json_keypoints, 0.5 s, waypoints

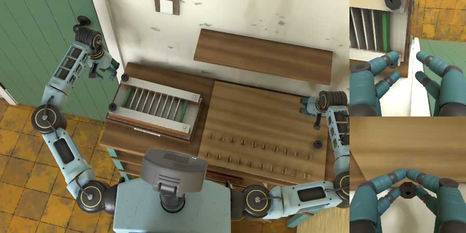R 499 -505 64, 33 5 -94, 15 98 10, 0, tips 18 -9 127, 19 5 125, -19 20 131, -19 -20 131. L 572 285 167, -1 -9 -100, 15 98 -9, 25, tips 19 20 131, 19 -21 131, -19 -21 131, -19 21 131. Base. Camera -185 -47 1409, 43 5 -90, 5 -100 -3
{"right": {"points": [459.5, -510.5, 177.0, 497.0, -514.7, 62.7, 500.1, -495.0, 64.7], "thumb": [18.4, -8.8, 127.2], "index": [18.6, 5.4, 125.2], "middle": [-18.6, 20.4, 130.7], "ring": [-18.6, -19.8, 130.7]}, "left": {"points": [573.3, 295.6, 286.3, 575.8, 307.0, 164.8, 569.0, 263.0, 168.7], "thumb": [18.6, 20.2, 131.2], "index": [18.6, -20.8, 130.9], "middle": [-18.6, -20.7, 130.9], "ring": [-18.6, 20.5, 130.7]}, "base": [0.0, 0.0, 0.000]}

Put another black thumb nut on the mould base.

{"right": {"points": [456.2, -374.7, 200.9, 495.7, -382.4, 86.6, 500.6, -348.8, 91.1], "thumb": [18.4, -15.1, 129.2], "index": [18.6, 14.4, 128.9], "middle": [-18.6, 13.5, 128.8], "ring": [-18.6, -13.7, 128.6]}, "left": {"points": [590.9, 260.0, 276.8, 583.6, 276.9, 156.2, 597.0, 234.3, 157.6], "thumb": [18.6, 20.1, 130.5], "index": [18.6, -20.4, 130.6], "middle": [-18.6, -20.4, 130.6], "ring": [-18.6, 20.5, 130.6]}, "base": [0.1, 0.2, 0.000]}
